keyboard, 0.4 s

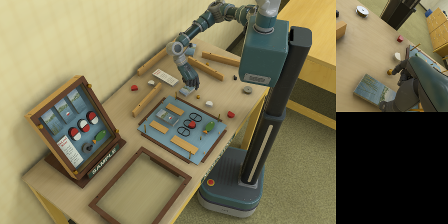R 121 1270 1234, 0 100 -1, 74 -1 -68, 45, tips 15 6 124, 15 88 125, 6 43 74, -10 40 66, -21 39 59. Base. Camera 1326, 0 77 63, 100 0 0

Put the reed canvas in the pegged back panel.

> a3 f12 w10
